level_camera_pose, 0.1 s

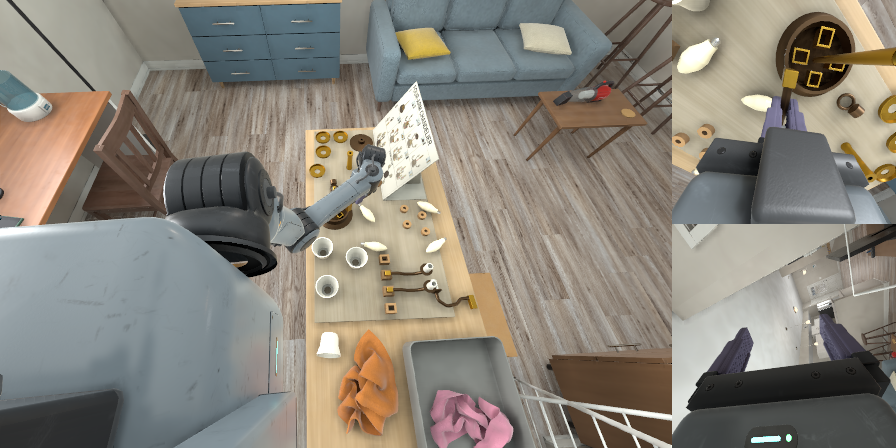R 452 242 -419, 98 -18 3, 16 95 26, 94. L 83 827 522, -17 98 -13, -59 0 80, 11. Base. Head 85 63. Camera 1757, 0 89 45, 100 0 0
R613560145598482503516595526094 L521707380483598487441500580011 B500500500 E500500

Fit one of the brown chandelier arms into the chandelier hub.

L516709388483598487440500580000
